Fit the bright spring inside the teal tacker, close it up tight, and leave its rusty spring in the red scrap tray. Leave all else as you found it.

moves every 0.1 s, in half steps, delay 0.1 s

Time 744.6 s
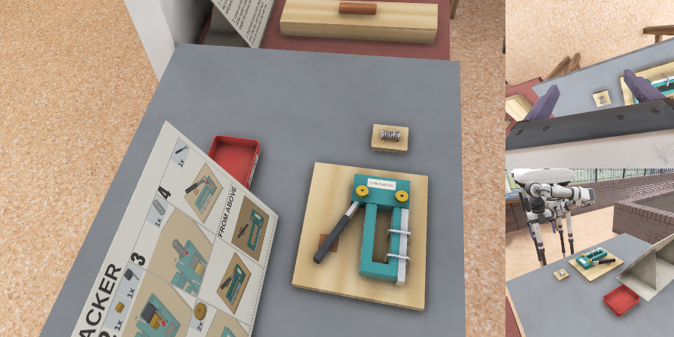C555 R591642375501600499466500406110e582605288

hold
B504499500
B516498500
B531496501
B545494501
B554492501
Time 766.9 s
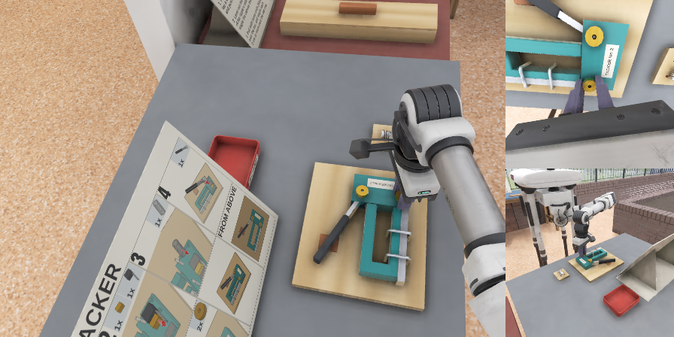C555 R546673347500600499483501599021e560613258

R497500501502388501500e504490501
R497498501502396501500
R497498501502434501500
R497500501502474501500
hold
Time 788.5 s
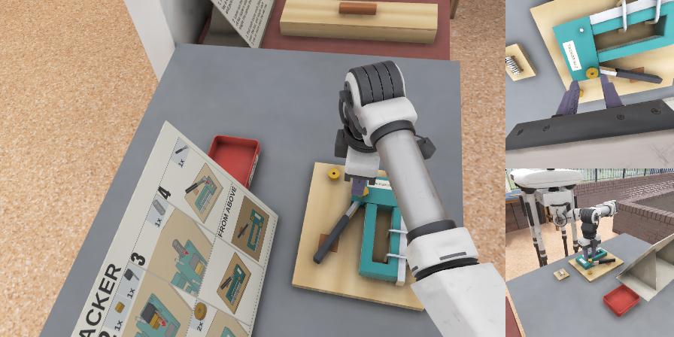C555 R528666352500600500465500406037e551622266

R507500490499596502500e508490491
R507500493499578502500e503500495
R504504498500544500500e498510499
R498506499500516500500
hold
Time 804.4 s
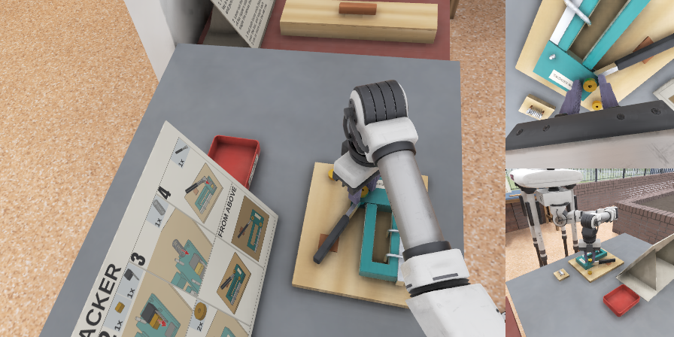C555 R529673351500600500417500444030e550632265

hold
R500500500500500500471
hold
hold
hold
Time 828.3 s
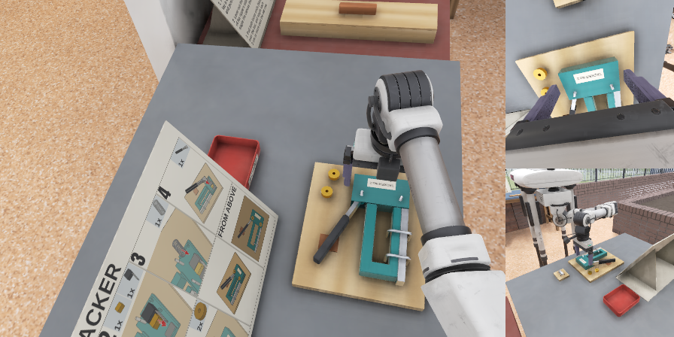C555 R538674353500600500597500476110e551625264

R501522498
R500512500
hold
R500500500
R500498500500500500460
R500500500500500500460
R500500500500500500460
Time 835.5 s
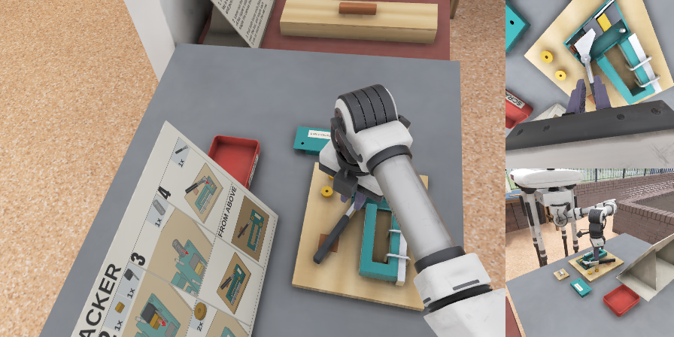C555 R524668344500600500578500437016e555622260

R501540498
R501540498
R501534498
R498524499500498500500
R498512499
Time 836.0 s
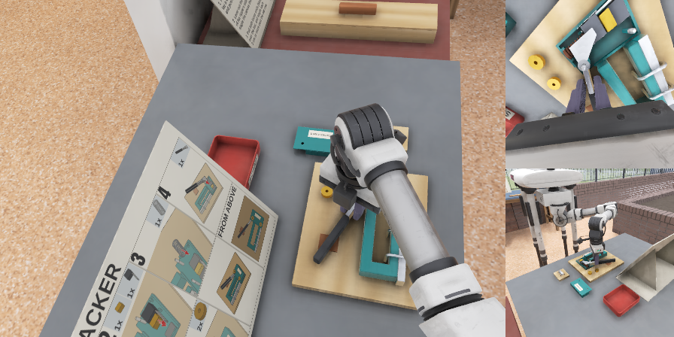C555 R524678344500600500578500438016e554627259

R500504500
hold
R500500500500500500484
hold
hold
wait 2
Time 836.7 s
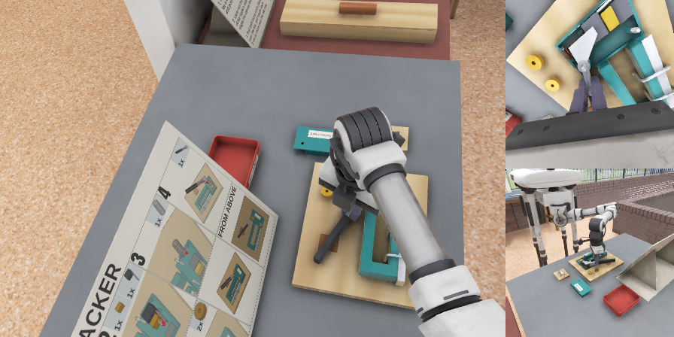C555 R524679344500600500579500438008e554627259

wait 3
R500494500
R500486500
R500478500
R500472500
R500464500
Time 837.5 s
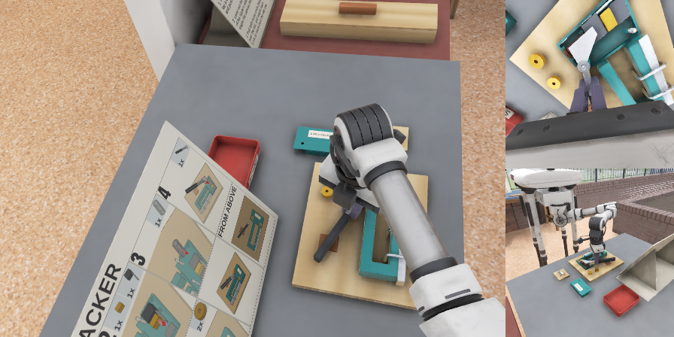C555 R524676344500600500579500438008e555626259

R500458500
R498460492500494500500
R495468482500486500500
R491482470500476500500
R487494462500470500500
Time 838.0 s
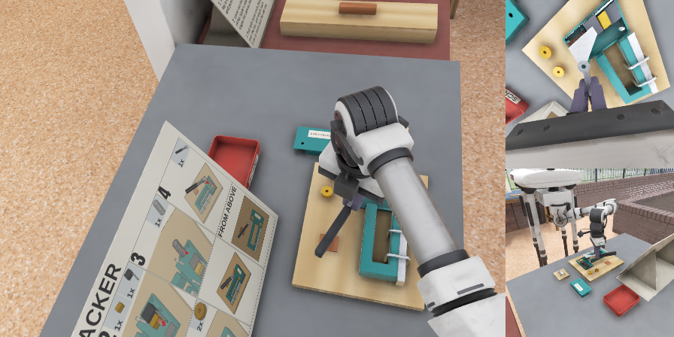C555 R523667342500600500582500442008e556621259

R486502459500466500500
R486504459500466500500
R489508463499468502500
R490516469499472502500
R493532478500482500500
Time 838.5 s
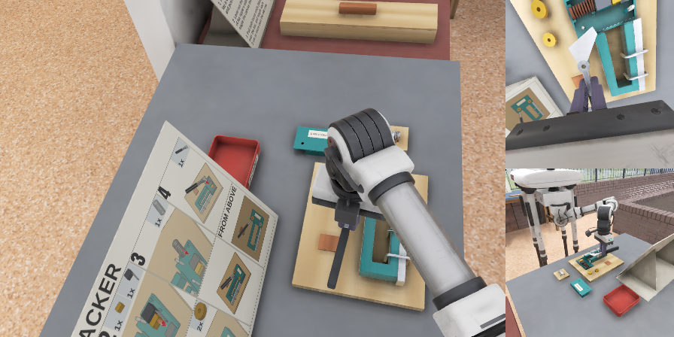C555 R520667332500600500595500468008e562620253

R496544488
R499544494
R499534497
R500518500
hold
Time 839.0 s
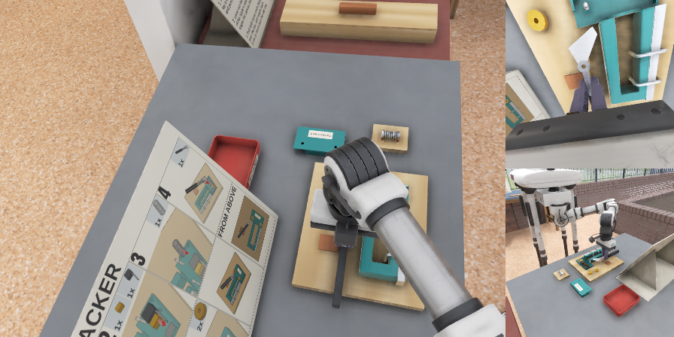C555 R519677329500600500597500476008e563625250

hold
hold
R500506500
R500514500500500500510
R500512500500500500508
hold
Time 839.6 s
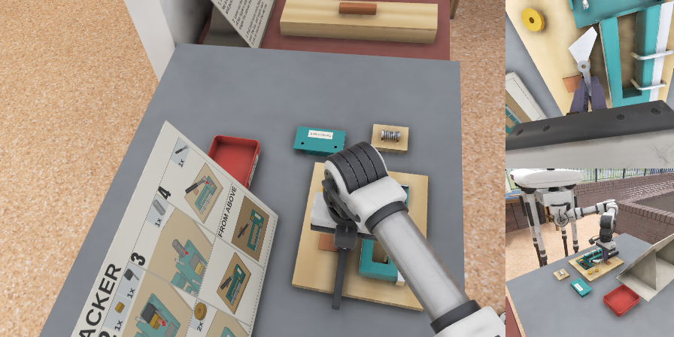C555 R519679329500600501597500476008e562626250

hold
hold
hold
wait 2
R500482500
R500464500
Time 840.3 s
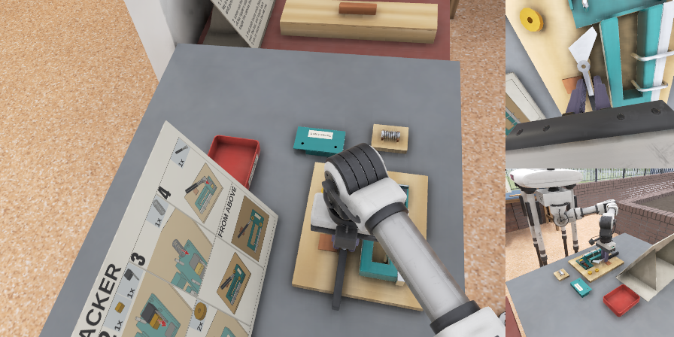C555 R519679329500600500597500476015e562626250

R500452500
R501450503500496500504
R505456513500480500500
R513468528500458500500
R520484545500428500500
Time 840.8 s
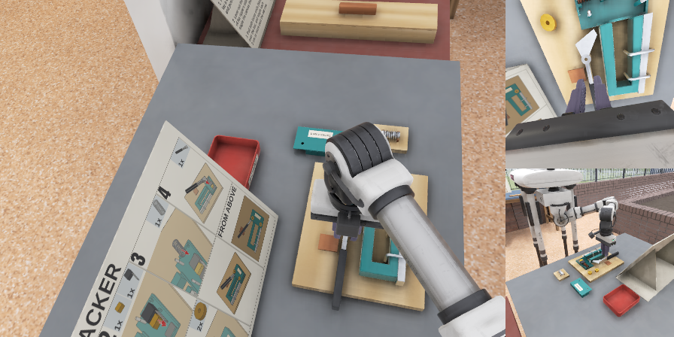C555 R519668330500600501598500481020e563620251

R529496561501402498500
R533502566501390498500
R532502567502388501500
R530502566502390501500e478480543
R530504563503394499500e470504540
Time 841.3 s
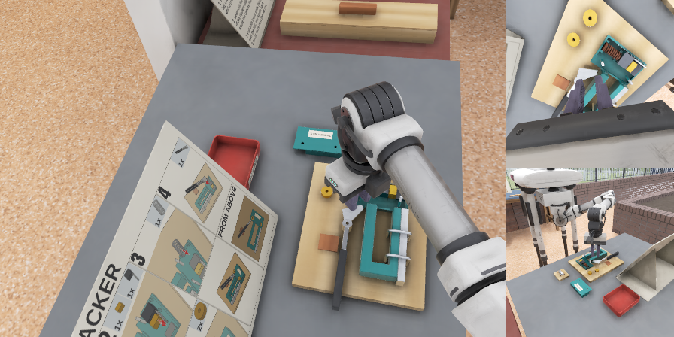C555 R527667345500600500579500561020e560608261

R524514550501414498500e470518533
R516522533500440500500e475526522
R508518517500470500500e483526510
R503508507
R502502501500498500500
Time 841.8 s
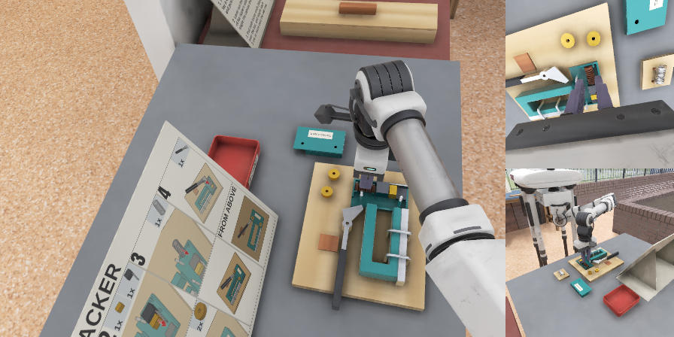C555 R532670356500600500525500597020e553613269

R500500500
hold
hold
hold
R500502500
R501506498
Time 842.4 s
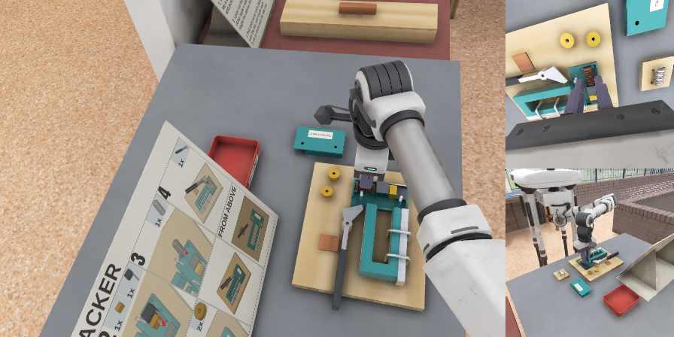C555 R532670356500600500524500597020e553612269

R501508498
R501510498
R500510500
R500510500
R500510500
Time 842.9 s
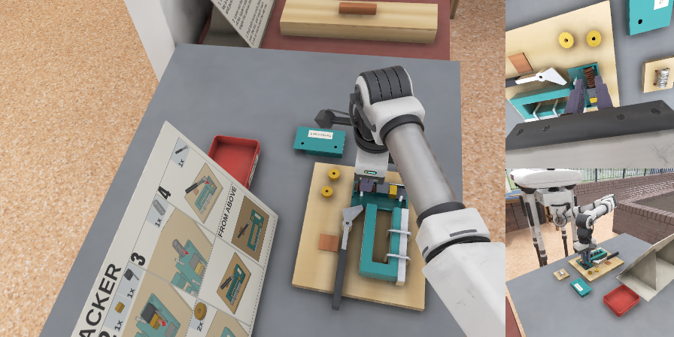C555 R532673356500600500524500597020e553613268

R500512500
R500512500
R500510500
R500510500
R500510500
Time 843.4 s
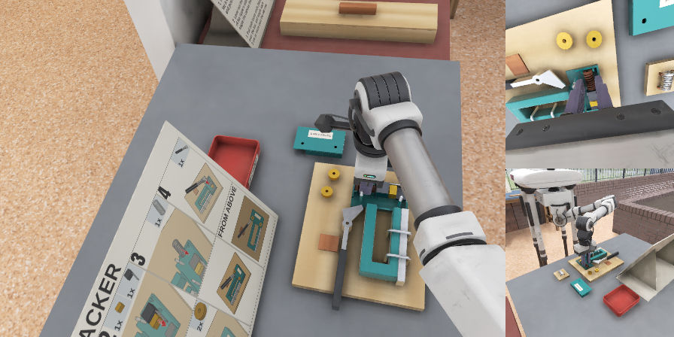C555 R532675356500600500524500597020e552614268

R500510500
R500510500
R500510500
R500510500
R500508500
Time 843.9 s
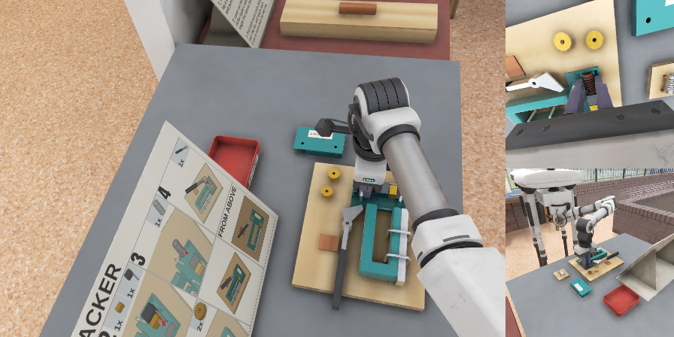C555 R532678356500600500524500597019e552616268

R500500500
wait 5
R500500500500500500494
hold
hold
hold
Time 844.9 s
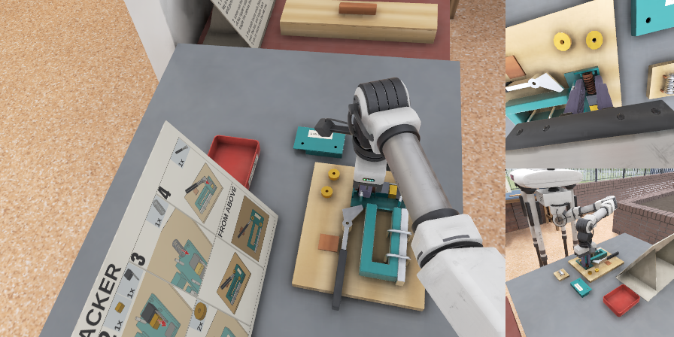C555 R532678356500600500524500597020e552616268

hold
R500500500500500500495
hold
R500500500500500500495
R500500500500500500504
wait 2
R500490500
R500478500
R500462500
R497452501
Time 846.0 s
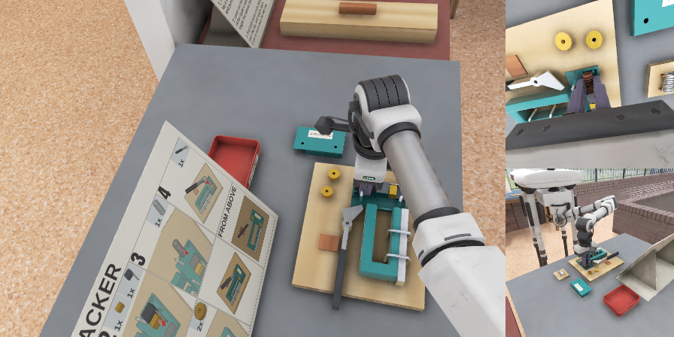C555 R532676356500600500524500597015e552615268

R481454507
R461466515
R433482527
R412496534
R400502541
